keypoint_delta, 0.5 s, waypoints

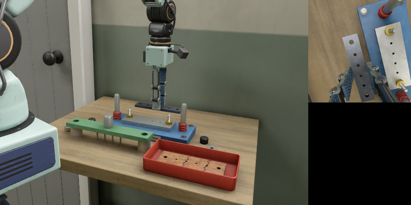R 24 281 857, 1 100 0, -36 1 -93, 32. Base. Camera 355, 1 31 95, 100 -3 0

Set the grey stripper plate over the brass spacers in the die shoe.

R473470426488501469510500528 B500500500
